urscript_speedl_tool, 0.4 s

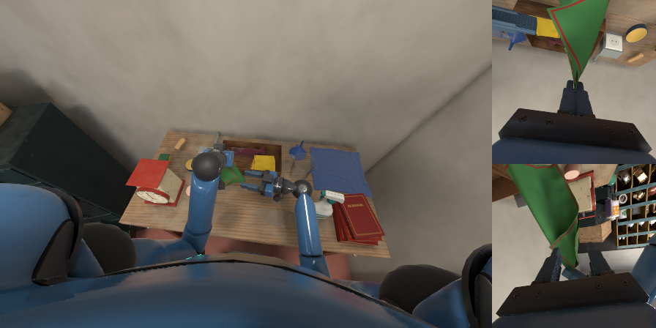R -1 601 327, -94 18 29, -30 0 -95, 50. L -80 510 395, 9 68 73, -99 0 12, 6. Base. Camera 879, 0 83 56, 100 0 0

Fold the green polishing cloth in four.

speedl(in_tool([0.000, 0.000, 0.000, 0.00, 0.00, 0.00]), a=5) # right
rq_move(120) # right
speedl(in_tool([0.000, 0.000, 0.000, 0.00, 0.00, 0.00]), a=5) # left
rq_move(252) # left
set_base([0.000, 0.000, 0.000])
